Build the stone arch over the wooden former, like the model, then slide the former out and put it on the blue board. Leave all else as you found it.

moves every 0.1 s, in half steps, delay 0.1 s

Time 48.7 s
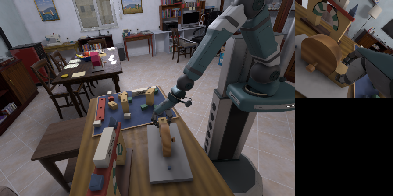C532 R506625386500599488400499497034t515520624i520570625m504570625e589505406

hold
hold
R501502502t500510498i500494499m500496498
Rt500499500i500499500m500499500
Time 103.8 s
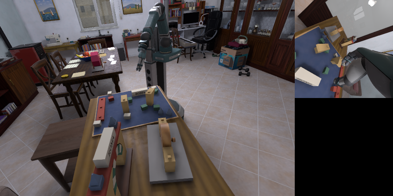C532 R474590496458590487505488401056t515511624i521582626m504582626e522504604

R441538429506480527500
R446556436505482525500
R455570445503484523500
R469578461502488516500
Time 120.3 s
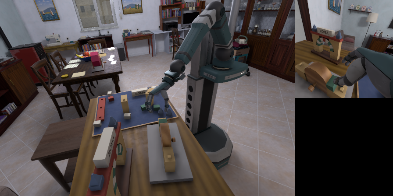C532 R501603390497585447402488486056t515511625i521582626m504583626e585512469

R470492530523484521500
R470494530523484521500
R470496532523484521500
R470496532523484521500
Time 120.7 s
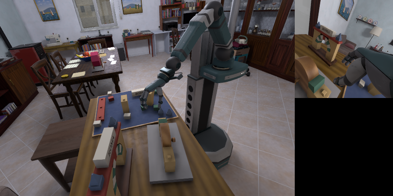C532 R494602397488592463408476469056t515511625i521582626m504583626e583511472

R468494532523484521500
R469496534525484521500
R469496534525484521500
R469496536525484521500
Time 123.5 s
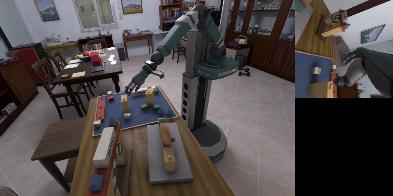C532 R467599434446584508451476416056t515511625i521582626m504583626e570513494

R502500500 B446499522
B442499525
B439499526
B436498528
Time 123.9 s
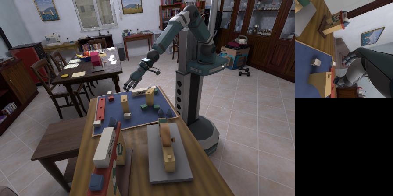C532 R462599445446584504457476413056t515511625i521582626m504583626e561513513

B433498530
B430498530
B428498530
B427498531
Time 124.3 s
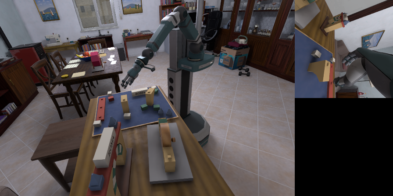C532 R456599458446584499465476409056t515511625i521582626m504583626e548513534

B428498531
B428498531
B428498531
B430498530
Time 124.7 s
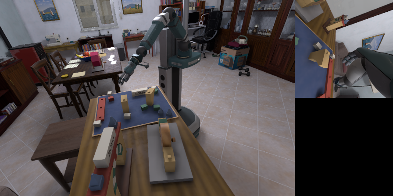C532 R449599469446584494473476407056t515511625i521582626m504583626e536513551

B432498530
B435498528
B437498527
B441498525
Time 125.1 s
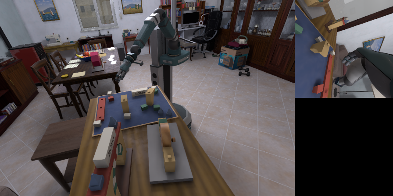C532 R441599480447584490481476405056t515511625i521582626m504583626e520513569

B445498523
B450499520
B455499518
R498500500 B461499517
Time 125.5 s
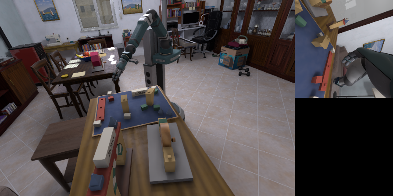C532 R432599489448584485489476404056t515511625i521582626m504583626e503513586

B467499515
R500500500 B473499511
B479499508
B485499505
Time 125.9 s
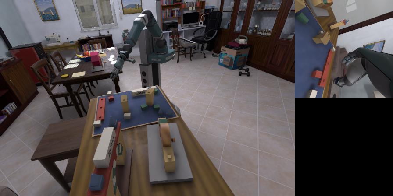C532 R428599493448584483492476403056t515511625i521582626m504583626e495513593

B492499503
hold
hold
R494510505503498505500 B500500500
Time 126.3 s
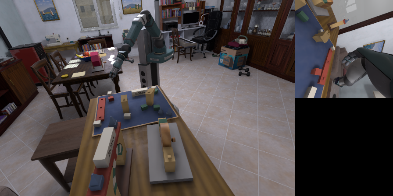C532 R427599494448584483492476403056t515511625i521582626m504583626e493513594

R484522510505494512500
R477534514507492517500
R475540515509490519500
R472546517511488524500
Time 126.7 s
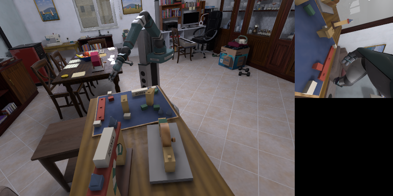C532 R422606497440578485500481402056t515511625i521582626m504583626e491516593

R469550520513488527500
R469550520513490525500
R469548520512490522500
R471542519510492522500
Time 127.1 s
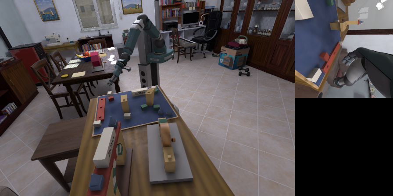C532 R416615500429569486510490401056t515511625i521582626m504583626e487519590

R476540516509492519500
R481540513508494515500
R486542510507496512500
R492536506
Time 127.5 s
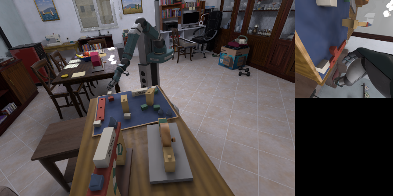C532 R411625504420559486517499401056t515511625i521582626m504583626e482526587

R498530501501498502500
R500516500
R500506500
R500500500500500500500
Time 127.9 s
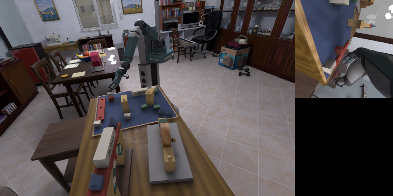C532 R410629504419558486517500401056t515511625i521582626m504583626e481529585

hold
R500502500
R500516500
R500532500
R500540500
R500536500
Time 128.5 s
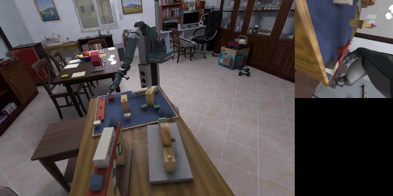C532 R410632504420558486517500401056t515511625i521582626m504583626e480531584

R500530500
R500522500
R502514501
hold
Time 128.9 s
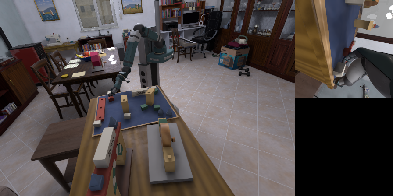C532 R410639504419558486517500401056t515511625i521582626m504583626e478536582

hold
hold
Rt500506500i500496500m500495500
hold
Rt500506500i500495500m500494500
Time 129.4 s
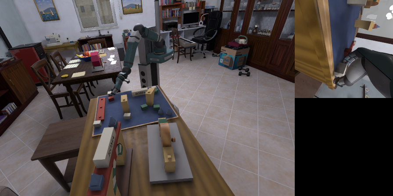C532 R410640504419558486517500401052t515513625i521580626m504581626e478536582

Rt500505500i500494500m500494500
Ri500494500m500494500
Rt500504500i500493500m500494500
Rt500504500i500493500m500494500
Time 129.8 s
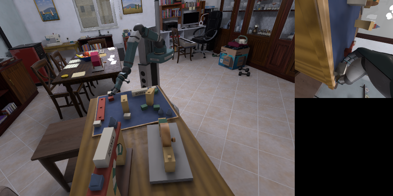C532 R410640504419558486517500401041t515519625i521574626m504574626e478536582

Rt499500500i500493500m500494500
Rt500505499i500496499m501498499
Rt501512498i500494498m501498499
R500498500t501518496i500492497m500498498
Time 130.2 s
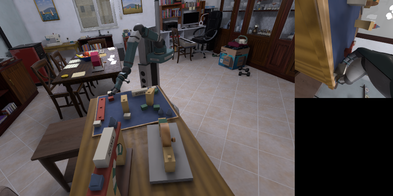C532 R410640504419558486517500401037t515518625i521569626m504570626e478536582

R500486500
R500470500i500489497m500494498
R504452501499502498500t501515497
R509438505498502493500
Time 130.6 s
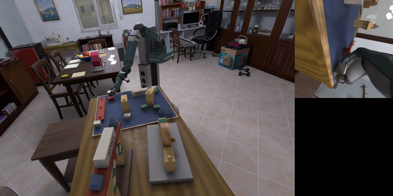C532 R410637504419558486517500401035t515521624i521571625m504571625e479534583

R520428508496506484500
R533424514492510477500
R540430519492514472500
R544440522493516469500
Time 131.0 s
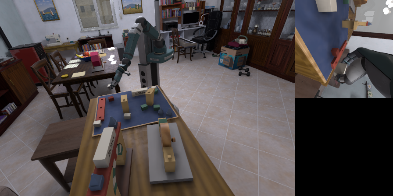C532 R415622506425566488512495401035t515520624i522570625m504571625e484522589

R544446520493516469500
R544448520492516470500
R544448520492518470500
R546448522493518469500
